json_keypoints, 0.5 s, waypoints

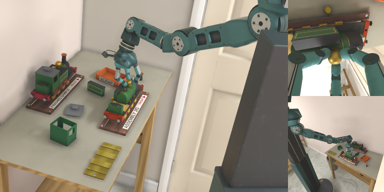R 531 310 130, 15 -24 -96, 50 -82 28, 20, tips 0 -20 152, 14 8 152, -16 9 152. Base. Camera -989 557 1013, 83 -18 -52, -13 -98 12
{"arm": {"points": [513.4, 338.6, 245.4, 520.8, 326.4, 124.6, 540.9, 293.1, 135.9], "thumb": [0.0, -20.3, 152.2], "index": [14.4, 8.3, 152.0], "middle": [-16.2, 9.3, 151.9]}, "base": [0.0, 0.0, 0.000]}

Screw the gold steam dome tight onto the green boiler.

{"arm": {"points": [548.2, 338.8, 245.4, 538.1, 320.7, 126.5, 525.6, 299.6, 133.5], "thumb": [0.0, -9.4, 147.7], "index": [1.4, 2.3, 145.0], "middle": [-3.9, 1.8, 145.5]}}
